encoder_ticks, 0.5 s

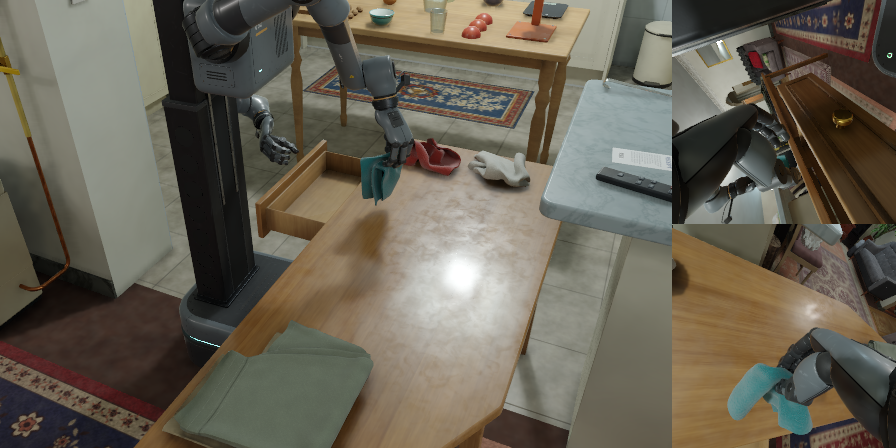R joints 121 36 -130 123 82 -49 140, 475 -45 878, -24 15 -96, 79 -54 -28, 7, tips 13 36 123, 25 59 125, 6 60 125, -13 54 122. L joints -66 49 -48 116 9 38 -103, 95 117 733, 93 -4 -36, 5 100 -1, 44, tips 17 -17 124, 26 -77 125, 6 -77 125, -15 -77 121. Torso joints 639. Base. Camera 884 -1415 1657, -32 76 -57, 93 38 -1
3430,2453,570,3447,2978,1489,3638,7,13,36,123,25,59,125,6,60,125,-13,54,122,1299,2602,1500,3371,2151,2477,874,44,17,-17,124,26,-77,125,6,-77,125,-15,-77,121,639,0,0,2048

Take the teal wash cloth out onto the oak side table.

3372,2488,583,3384,3017,1444,3661,0,21,68,108,23,38,117,6,48,120,-12,47,119,1333,2641,1580,3525,2214,2268,960,44,17,-17,124,26,-78,125,6,-78,125,-16,-77,121,638,0,0,2048
